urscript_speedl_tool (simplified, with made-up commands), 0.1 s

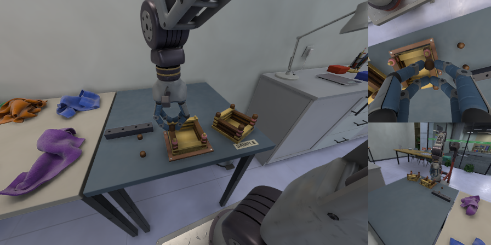R -39 256 316, 0 100 0, -100 0 -1, 16, tips 18 -16 146, 18 16 146, -18 7 143, -18 -7 143. Base. Head -20 39. Camera 376, 0 63 78, 100 0 0

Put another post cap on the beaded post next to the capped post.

speedl(in_tool([-0.001, -0.010, 0.047, 0.00, -0.01, 0.29]), a=5)
rq_move(253)
set_thumb([0.000, 0.000, 0.000])
set_index([0.000, 0.000, 0.000])
set_middle([0.000, 0.000, 0.000])
set_ring([0.000, 0.000, 0.000])
set_base([0.000, 0.000, 0.00])
set_head([0.00, 0.00])
